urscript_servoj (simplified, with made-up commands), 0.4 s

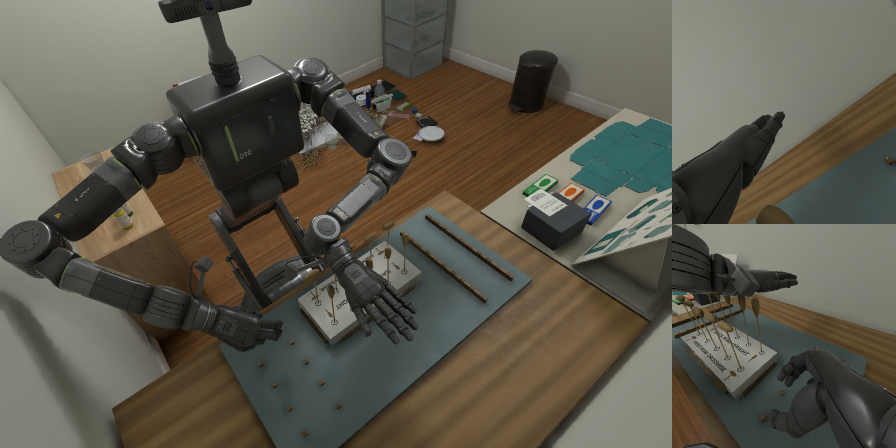R joints 72 74 -87 109 -71 33 -170, 430 -227 101, -19 54 -82, 94 34 0, 41, tips 15 19 125, 24 74 126, 7 75 126, -10 40 66, -21 39 59. L joints 69 6 -79 83 1 -77 78, 616 -61 141, 50 1 -86, -86 1 -50, 29, tips 56 -104 74, 27 -143 97, 4 -153 102, -18 -145 97, -40 -123 85. Torso joints 303. Base. Camera 929 -308 878, -59 35 -72, 60 80 -10
right: servoj([1.2613, 1.2906, -1.5196, 1.8991, -1.2390, 0.5799, -2.9746])
right: rq_move(147)
right: set_thumb([0.015, 0.019, 0.125])
right: set_index([0.024, 0.074, 0.126])
right: set_middle([0.007, 0.075, 0.126])
right: set_ring([-0.010, 0.040, 0.066])
right: set_little([-0.021, 0.039, 0.059])
left: servoj([1.2057, 0.1107, -1.3759, 1.4513, 0.0215, -1.3428, 1.3582])
left: rq_move(177)
left: set_thumb([0.056, -0.104, 0.074])
left: set_index([0.027, -0.143, 0.097])
left: set_middle([0.004, -0.153, 0.102])
left: set_ring([-0.018, -0.145, 0.097])
left: set_little([-0.040, -0.123, 0.085])
set_torso([0.303])
set_base([0.000, 0.000, 0.0000])

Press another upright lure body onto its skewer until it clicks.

right: rq_move(148)
left: servoj([1.2018, 0.1204, -1.3721, 1.4972, 0.0178, -1.3790, 1.3557])
left: set_thumb([0.056, -0.104, 0.075])
left: set_ring([-0.018, -0.145, 0.098])
left: set_little([-0.040, -0.123, 0.086])
set_base([0.000, 0.000, -0.0001])
